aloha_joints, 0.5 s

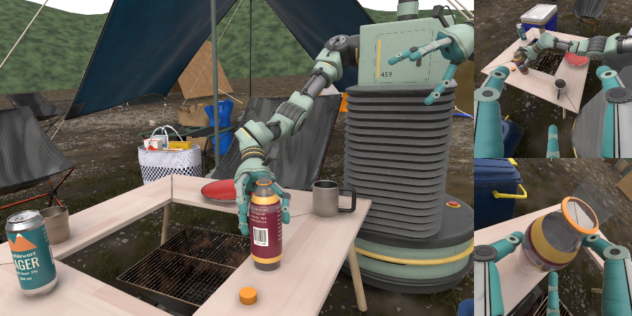R joints 50 15 -21 48 69 -53 67, 780 -194 491, 71 41 -57, 50 -87 0, 91, tips 0 -59 147, 44 26 147, -44 26 147. L joints 62 44 -38 141 -127 86 -65, 405 54 770, 36 -75 -55, -69 -61 38, 142, tips 0 82 147, 71 -41 147, -71 -41 147. Torso joints 20. Camera 1338 114 796, -82 -51 -26, -52 85 -6
[1.088, 0.770, -0.671, 2.467, -2.216, 1.507, -1.126, 1.00, 0.000, 0.082, 0.147, 0.071, -0.041, 0.147, -0.071, -0.041, 0.147, 0.874, 0.263, -0.370, 0.832, 1.202, -0.921, 1.171, 0.64, 0.000, -0.059, 0.147, 0.044, 0.026, 0.147, -0.044, 0.026, 0.147, 0.020]

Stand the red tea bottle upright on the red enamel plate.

[1.088, 0.770, -0.672, 2.467, -2.217, 1.507, -1.126, 1.00, 0.000, 0.082, 0.147, 0.071, -0.041, 0.147, -0.071, -0.041, 0.147, 0.874, 0.263, -0.370, 0.832, 1.202, -0.921, 1.171, 0.57, 0.000, -0.060, 0.147, 0.036, 0.021, 0.147, -0.037, 0.021, 0.147, 0.020]
